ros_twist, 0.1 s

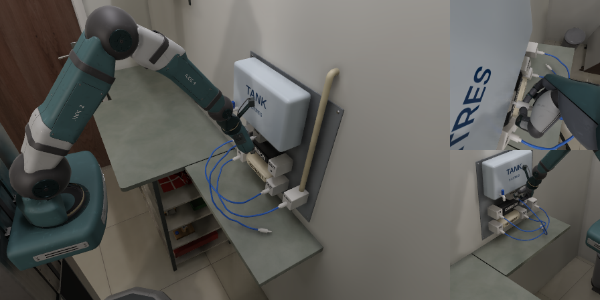R 641 171 1126, 49 66 -56, 10 -69 -72, 3, tips 17 34 107, 18 58 108, 7 45 62. Camera 287 -561 1775, 26 71 -65, 94 -34 0

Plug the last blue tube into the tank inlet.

twist: {linear: {x: 0.000, y: 0.000, z: 0.000}, angular: {x: 0.00, y: 0.00, z: 0.00}}
gripper: {position: 0.000}
thumb: {thumb_x: 0.000, thumb_y: 0.000, thumb_z: 0.000}
index: {index_x: 0.000, index_y: 0.000, index_z: 0.000}
middle: {middle_x: 0.000, middle_y: 0.000, middle_z: 0.000}
